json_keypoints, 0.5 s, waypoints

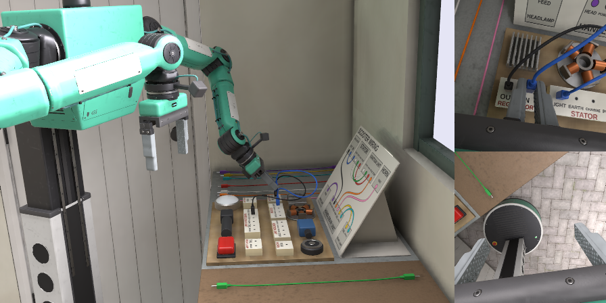R 456 -243 376, 0 0 -100, 1 -100 0, 110. L 416 443 72, 59 27 -76, 43 -91 0, 11. Base. Camera 1026 -1109 671, -43 86 -27, 90 43 -5
{"right": {"points": [456.5, -243.1, 495.7, 455.3, -178.2, 375.7, 456.5, -308.2, 375.8]}, "left": {"points": [345.0, 409.9, 163.7, 422.3, 428.9, 72.5, 409.2, 456.7, 72.5]}, "base": [0.0, 0.0, 0.000]}

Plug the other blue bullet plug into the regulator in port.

{"right": {"points": [456.6, -243.2, 495.7, 455.5, -178.3, 375.7, 456.7, -308.3, 375.7]}, "left": {"points": [346.0, 408.8, 160.5, 421.3, 433.5, 69.8, 412.7, 451.6, 69.8]}, "base": [-0.1, 0.0, 0.000]}
